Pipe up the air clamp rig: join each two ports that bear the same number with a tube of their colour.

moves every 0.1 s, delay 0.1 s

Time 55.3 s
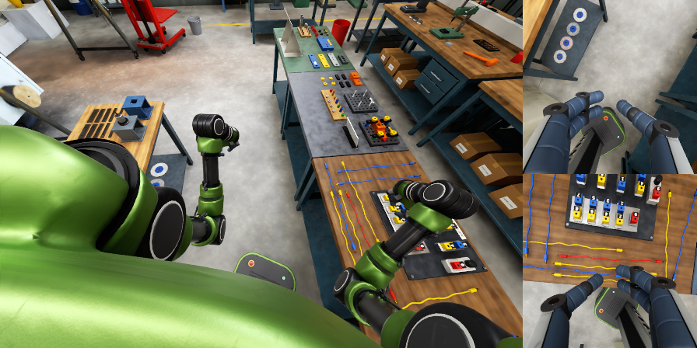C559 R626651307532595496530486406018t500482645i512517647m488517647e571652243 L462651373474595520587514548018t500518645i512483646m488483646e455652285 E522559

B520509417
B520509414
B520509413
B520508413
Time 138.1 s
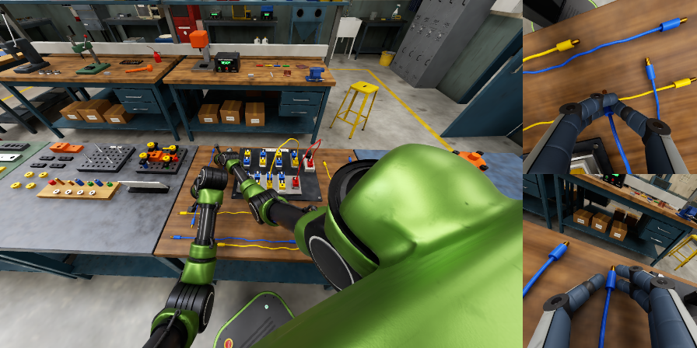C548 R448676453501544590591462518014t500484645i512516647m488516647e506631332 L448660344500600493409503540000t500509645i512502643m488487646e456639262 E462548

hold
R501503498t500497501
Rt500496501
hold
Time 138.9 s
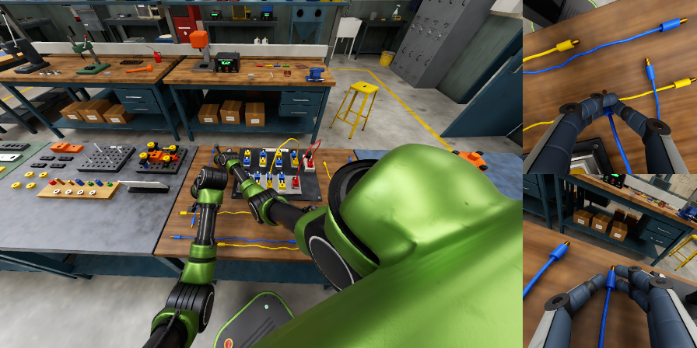C548 R448677453500544590591462518010t500487645i512513647m488514647e506631332 L448660344501600493409503540000t500509645i512502643m488487646e456639262 E462548

Rt500499500i500495500m500500499
Ri500495500
Rt500499500i500497500m500498499
Rt500512495i500492496m500489496
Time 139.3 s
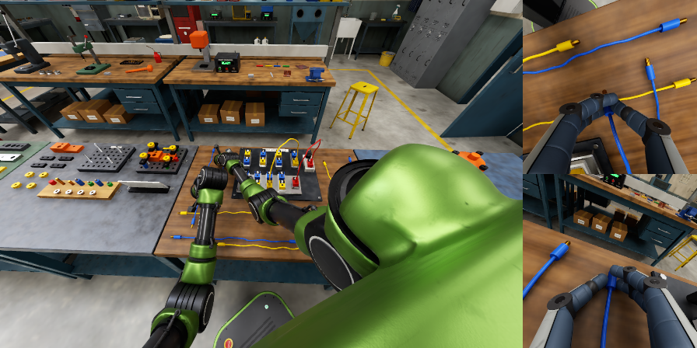C548 R447677454500543590591462518006t500489645i512508647m488515647e506631332 L448660344501600493409503540000t500509645i512502643m488487646e456639262 E462548

R502504498t500523487i500483490m500479491
R502500498t500530481i500478486m500472486
R502494498t500526483i500483489
R503482499499501500500t500524485i500486491m500470485 L501499500
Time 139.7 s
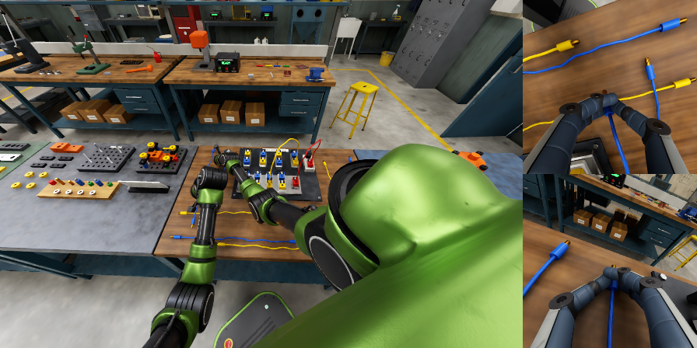C548 R448677453500543590591462518000t500494642i512499642m488515647e506631332 L448660344501600493409503540000t500509645i512502643m488487646e456639262 E462548

R505468500498502501500t500523486m500469484 L502498501501501500500
R512454500494505504500t500518490i500490495m500473487 L505495504502503499500
R521447501489509507500t500513494i500494497m500477490 L509491507504505498500
R533444502482514510500t500507498i500499500m500482493 L516486514506508497500
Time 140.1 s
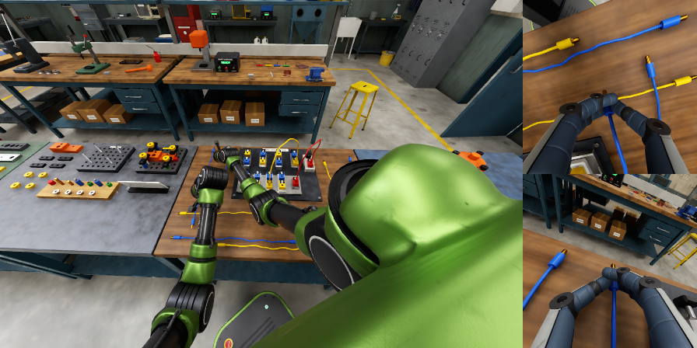C548 R449669453502546589592464517000t500495642i512498642m488515647e507632331 L448660344501600494409503541000t500509645i512502643m488487646e457639262 E462548

R543446503477517512500t500507498 L522482521508510496500
R552449502474520513500t500511495i500496498m500480492 L529477528509512496500
R558452501473521513500t500515492i500493496m500478490 L534473532510514495500
R562454500473523512500t500519489i500490494m500476488 L538469536511515495500
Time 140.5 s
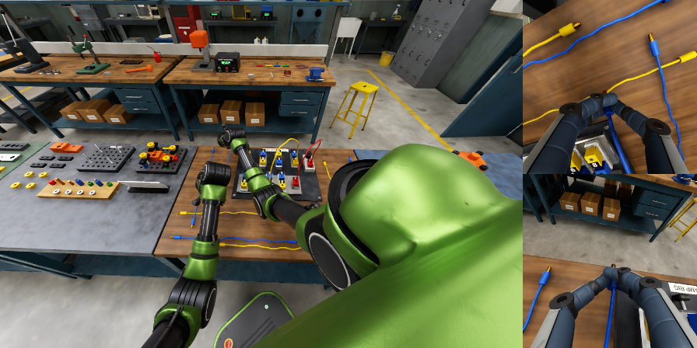C548 R462653454509566575597479508000t500493644i512500643m488514647e510628336 L455655351504600501414503551000t500509645i512502643m488487646e458637265 E462548

R565455498473523512500t500521487i500488493m500473486 L541467538511516494500
R568456495473523512500t500523486i500487492m500471485 L545466540512516494500
R571459493473523513500t500524485i500486491m500469483 L547465541512517494500t500487494i500504498m500519492
R575464491474522514500t500523486i500487492 L549467542512516494500t500484492i500506496m500521490
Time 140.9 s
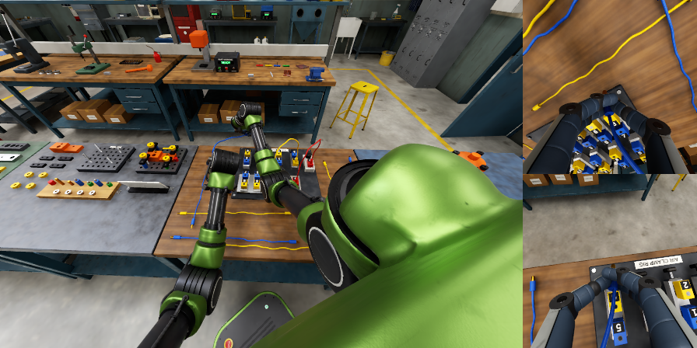C548 R483639454514587548599492487000t500494642i512498642m488515647e516620347 L468645364511599511424501565000t500509645i512502643m488487646e462631271 E462548

R578469490475522516500 L549469542512516494500t500481490i500509495m500523489
R580475488476522518500 L549473541512516494500t500478488i500511494m500526487
R580480486477522520500t500520489i500490494m500471485 L549476539513516494500t500476486i500512493m500528485
R580487484479522522500t500516492i500493496m500475487 L547481535513516494500t500473483i500514491m500530483
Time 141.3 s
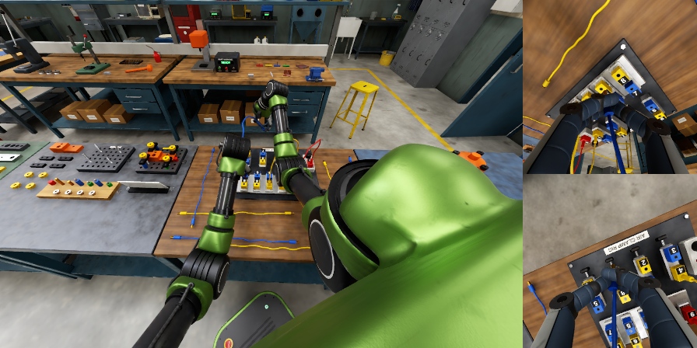C548 R505629451507597522594501466000t500494642i512497641m488515647e529611355 L482636377519596520436497577000t500508644i512503642m488487646e467622278 E462548

R579494482480522523500t500510496i500498499m500479491 L544487530513515494500
R576504481482523523500t500507498i500499500m500482492 L540496524513515495500t500474484i500513492m500531483
R570514481484522523500i500499500 L535505519512514496500
R560526482487520520500 L528516513511513497500
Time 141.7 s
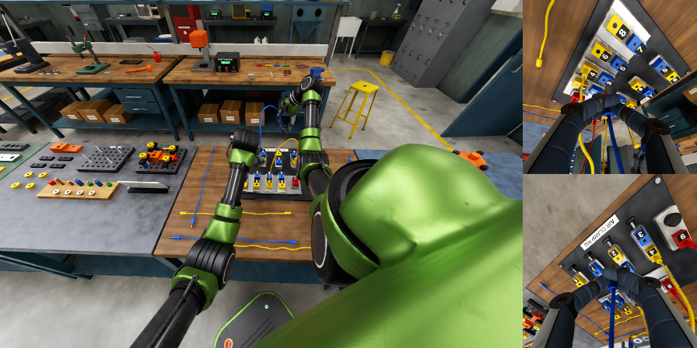C548 R533626445481598496578512439000t500493644i512499642m488514647e548608357 L499630390530591529452488587000t500507644i512505641m488487646e470617282 E462548

R548535484490517517500t500510496 L522526508510510498500
R532541489494512511500 L514536504507507499500
R518543492496508507500 L507540501504504499500t500479489i500509495m500528486
R508539496 L503538500t500482490i500504498m500520492
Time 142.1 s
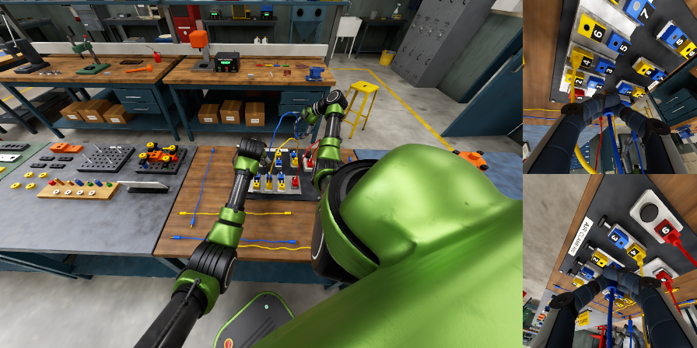C548 R550636440460591490561518423000t500492644i512499643m488514647e560612352 L508637394536586535463479591000t500507644i512505641m488487646e471619279 E462548

R502533497 L500533498t500487494i500501500m500515495
R500523498 L500523498t500488494i500500499
R500515498 L500515498501500500500
R500508498 L500508498
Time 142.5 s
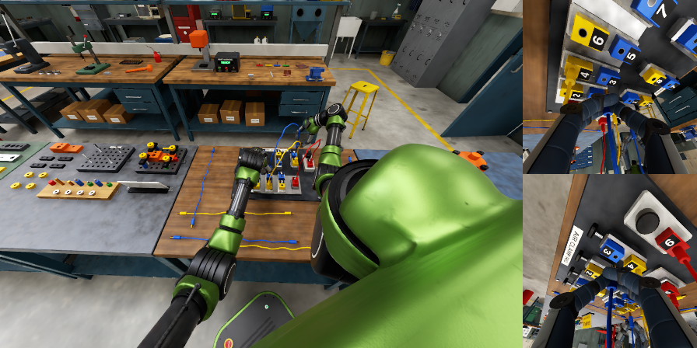C548 R552648439457590489558518420000t500492644i512499643m488514647e561616349 L509648395538586535464479591000t500508644i512502643m488486648e471622277 E462548

hold
hold
hold
hold
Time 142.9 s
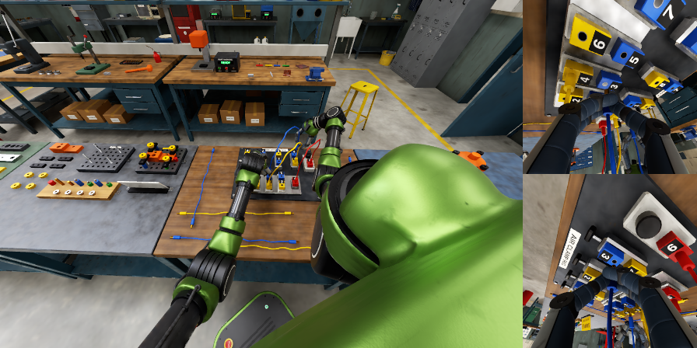C548 R552651439457590490558518420000t500492644i512499643m488514647e561616349 L509651395538586536464478591000t500507644i512502642m488486648e470623277 E462548

hold
hold
L499498498
hold
L499498498
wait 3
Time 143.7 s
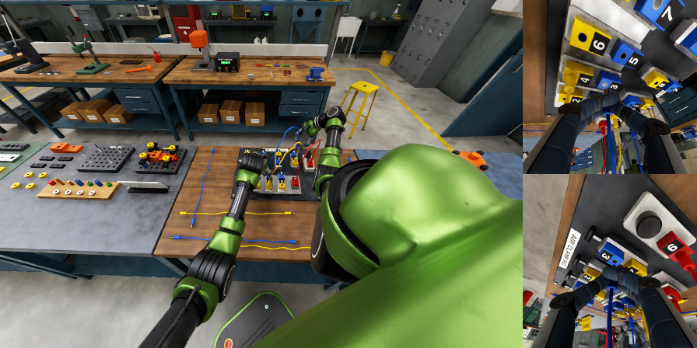C548 R552651439457590490558518420000t500492644i512499643m488514647e561616349 L508651395538586535464478591000t500507644i512502642m488486648e470623276 E462548

R499501498 L500502498
R499504497i500497498m500481491 L501505498
R499507497 L501508498
R499507497 L501508498
R498506497 L501507498
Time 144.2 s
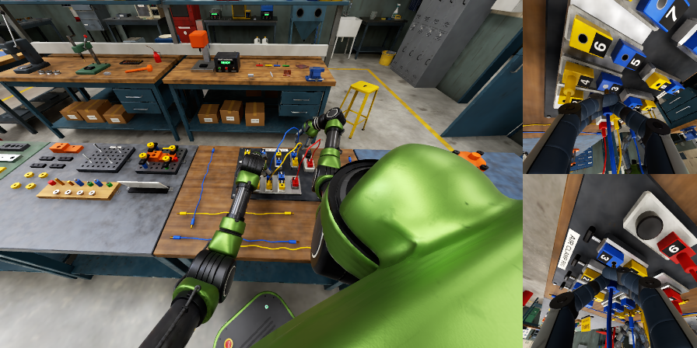C548 R552652439457590490558518420000t500492644i512499643m488514647e560617348 L509652395538586535464478591000t500507644i512502642m488486648e470623276 E462548

R497505497 L502506499
R497504497 L502504499
R497503497 L502503500
R498503497 L502503500
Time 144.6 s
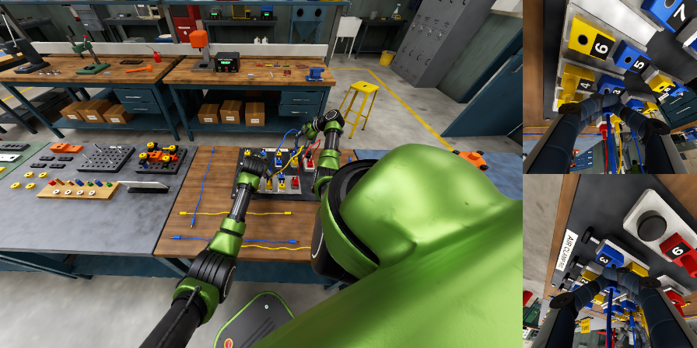C548 R551654439457590490558518420000t500492644i512499643m488514647e560618348 L509655395538586535464478591000t500507644i512502642m488486648e470624276 E462548

R498503497 L502504500
R499503498 L500504499
R500503499 L499503498
Lt500487494i500504499m500518493
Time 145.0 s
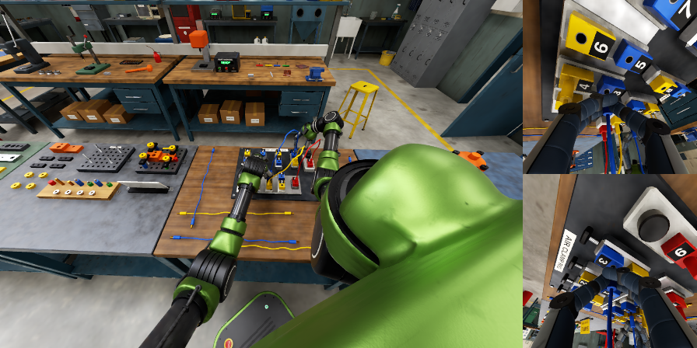C548 R551656438457590490558518420000t500492644i512499643m488514647e560619347 L510656395538586535464478591000t500507643i512502642m488486648e471623276 E462548

L499502498t500484491i500507497m500520491
Rt500513494i500495497m500479490 L499502498t500481489i500509496m500523490
Rt500516492i500493496m500476488 Lt500478487i500511494m500525488
Rt500519490i500490495m500474487 Lt500476485i500513493m500528486
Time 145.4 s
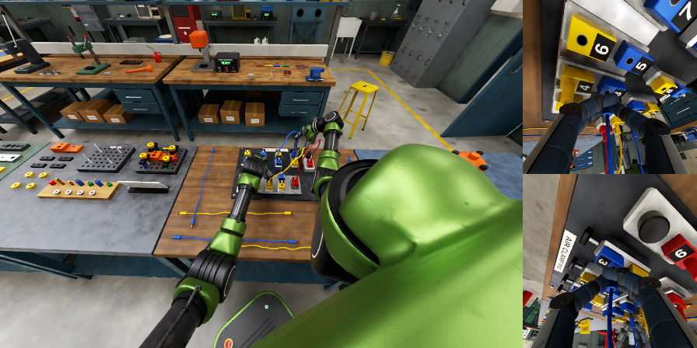C548 R551656439457590490558518420000t500492644i512498642m488514647e560618348 L510656395538585536464478591000t500506643i512503642m488486648e471623277 E462548

Rt500521488i500489493m500472485 Lt500474482i500514491m500530484
Rt500524486i500487492m500469483 Lt500474483
Rt500525485i500487491m500468482
Ri500487492
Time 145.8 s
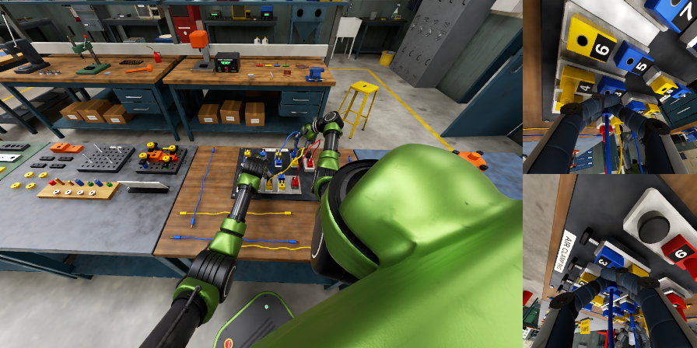C548 R551656439457590490558518420000t500493643i512496641m488514647e560618348 L510656395538585536464478591000t500505642i512504641m488485648e471623276 E462548

hold
R500502499 L499503500
R500504499 L498505501
R499506500 L498507501
R499507500 L497509501
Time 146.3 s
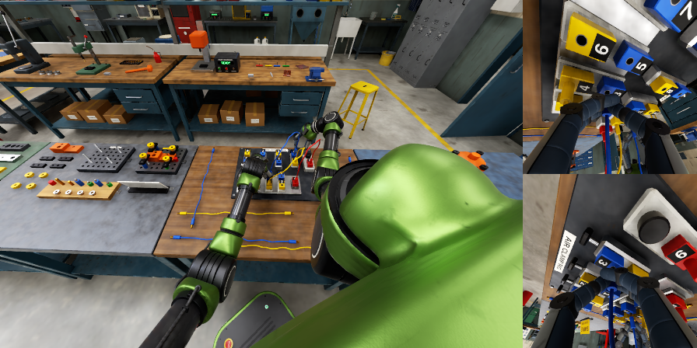C548 R551656439457590490558518420000t500493643i512496641m488514647e560618348 L510656396538585536464478591000t500505642i512504641m488485648e471623277 E462548

R499507500
hold
hold
hold
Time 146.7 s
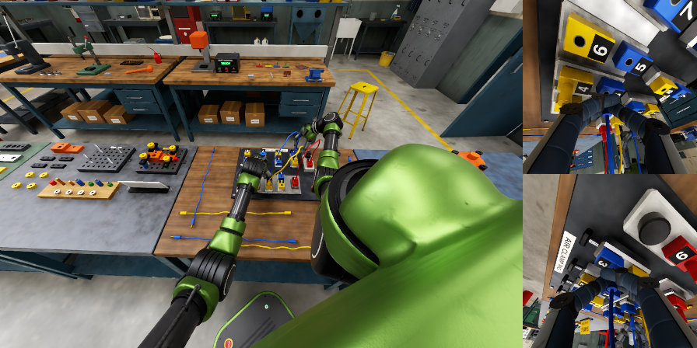C548 R551657440457590490558519420000t500494643i512496641m488514646e560617350 L509657397539585536464478591000t500505642i512504641m488486647e470623278 E462548

R499506499
hold
hold
R497507499 L500508501
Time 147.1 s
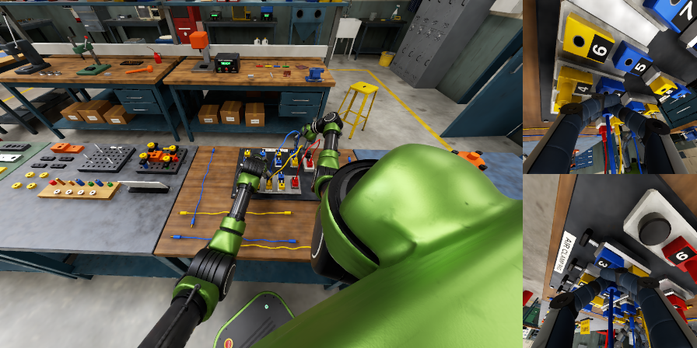C548 R551657440457590490558519420000t500494643i512496641m488514646e560617350 L509657397539585536464478591000t500505642i512504641m488486647e470623278 E462548

R496506499 L501509502
R495504498t500523486 L502506502
hold
R499504499 L499506499
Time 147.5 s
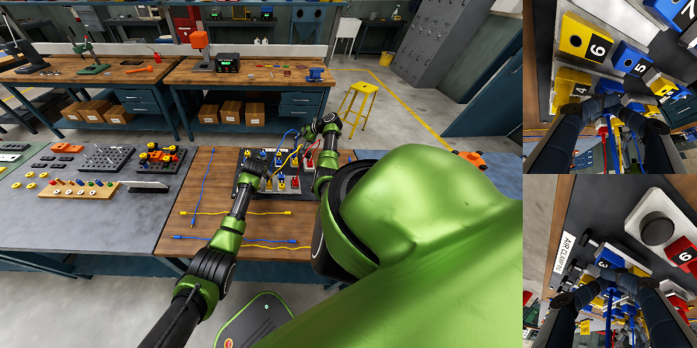C548 R550658440457590490558518420000t500494643i512496641m488514646e560618349 L510658397538585536464478591000t500505642i512504641m488486647e471622279 E462548

R502504500 L498506497
R504504500 L496506496500500501500
R505504500 L495506495
R502504499 L497506497
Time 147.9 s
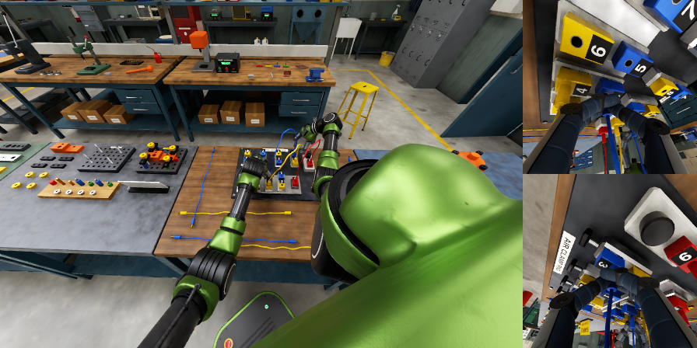C548 R551658440457590490558518420000t500494643i512496641m488514646e560618349 L510658397539585536465478591000t500505642i512504641m488486647e470623278 E462548

R499504499 L499505499
L500505500
hold
hold
